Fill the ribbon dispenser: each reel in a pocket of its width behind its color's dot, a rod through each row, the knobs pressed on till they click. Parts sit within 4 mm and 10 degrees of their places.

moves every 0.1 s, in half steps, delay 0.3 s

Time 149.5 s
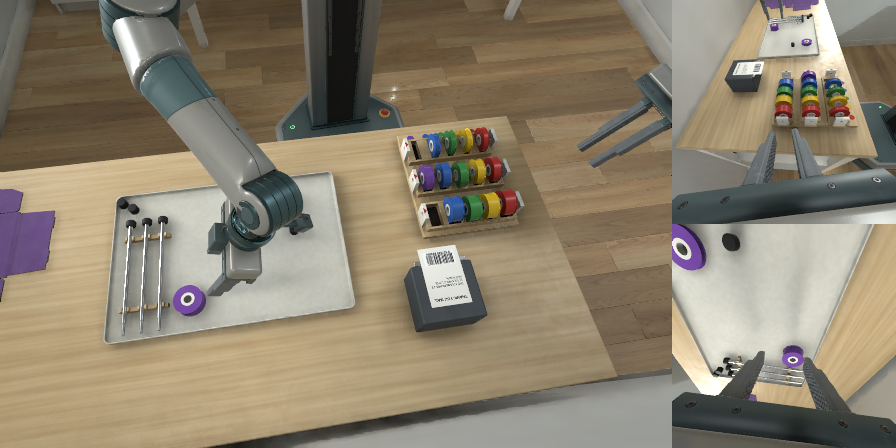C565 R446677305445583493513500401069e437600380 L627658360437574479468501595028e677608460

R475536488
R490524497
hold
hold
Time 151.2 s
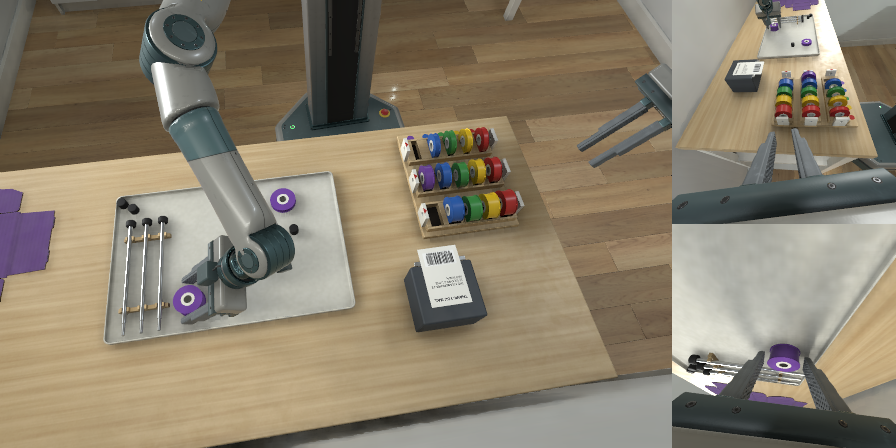C565 R435694299434574490514500401069e444613378 L627658360437574479469500595028e677608460

R499498503500500500460
R499498503500500500460
R499498503500500500460
R499498503500500500490
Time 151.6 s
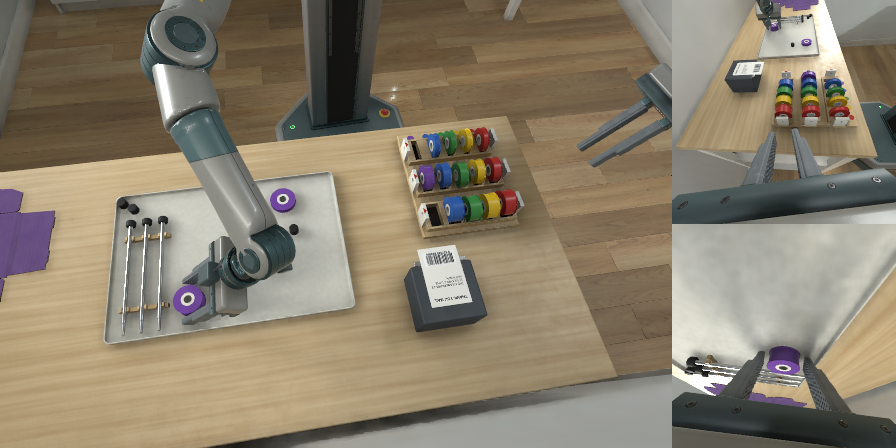C565 R435694299434574490514500401063e444613378 L627658360437574479468500595028e677608460

R499498503500500500490
R499498503500500500490
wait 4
R499488503
R499474504
R504450505499500498500
R512430509500500494500
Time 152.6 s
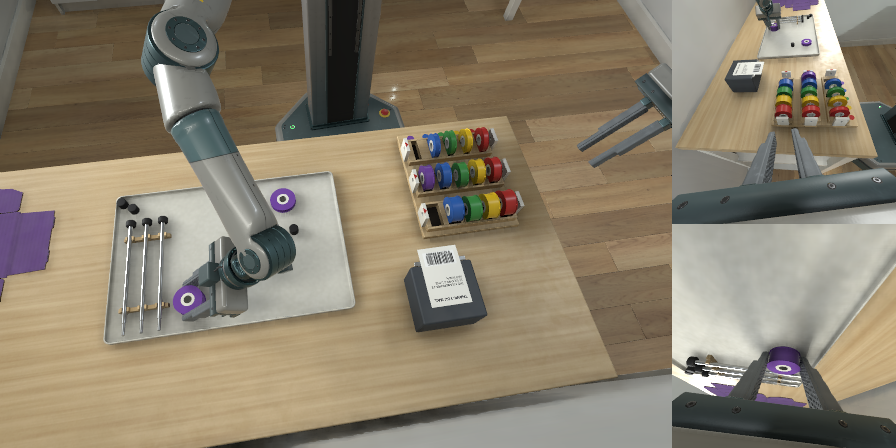C565 R435694299433574490514500401055e444614378 L627658360437574479469500595028e677608460

R536416517501500485500
R562412527504500475500
R598416538506500464500
R625426548508500455500
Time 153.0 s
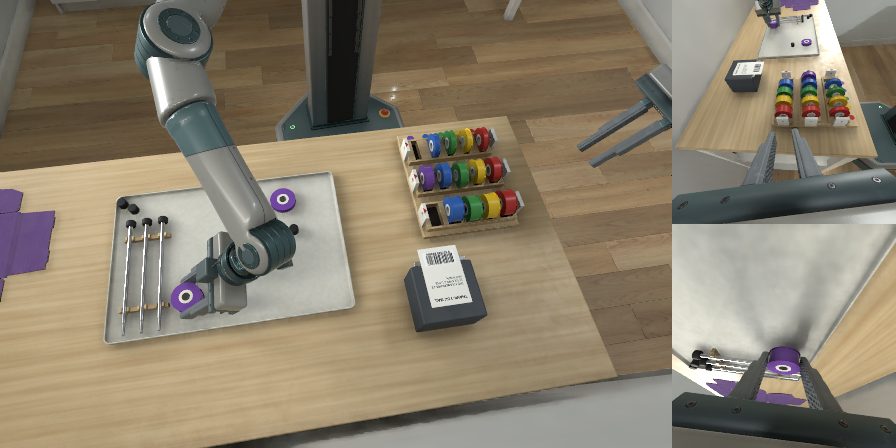C565 R436687299435575490515500401055e441607378 L627658360437574479469500595028e677608460

R642442554508502449500
R654458559508502444500
R662472562509500442500
R666482563511500439500e491498503
